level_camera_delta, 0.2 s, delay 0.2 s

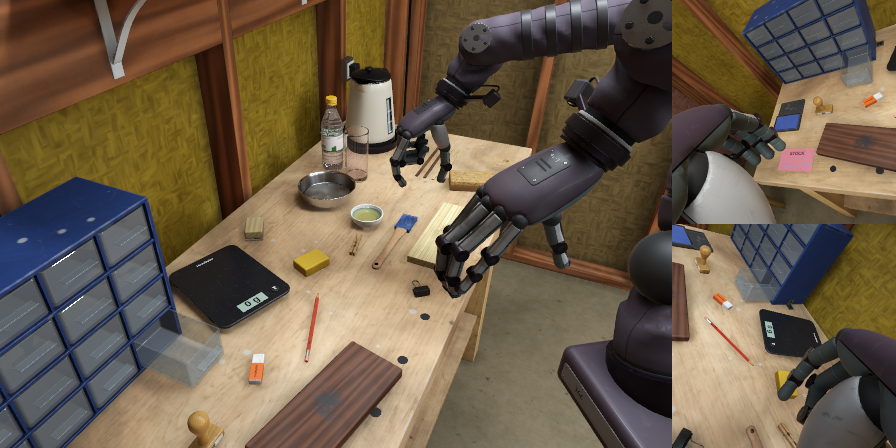R 152 488 877, 2 100 -9, -98 0 -19, 38, tips 15 3 140, 15 78 141, 6 35 80, -9 32 71, -22 32 63. L 181 368 457, 0 100 0, 99 0 16, 114, tips 15 24 137, 21 -109 141, 4 -109 141, -13 -110 136, -28 -111 118. Camera 1598, -1 56 83, 100 2 0

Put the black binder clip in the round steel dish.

R504591465493497498497t500502500i500496500m500500501r500500499l500499500 L500500500500500500500
